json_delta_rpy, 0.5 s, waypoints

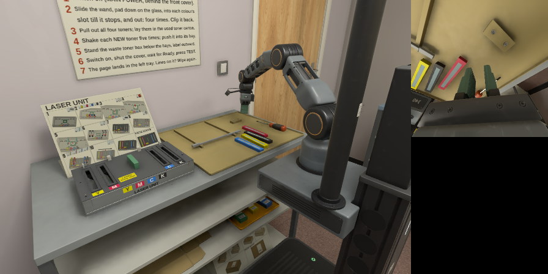R 598 -158 91, -1 7 -100, 74 -67 -6, 21. Base. Camera -294 763 495, 74 -54 -40, -60 -80 -4

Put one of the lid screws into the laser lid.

{"arm": {"position": {"x": 69.5, "y": 30.4, "z": -29.0}, "rotation": {"roll": -4.0, "pitch": -0.7, "yaw": 20.7}}}
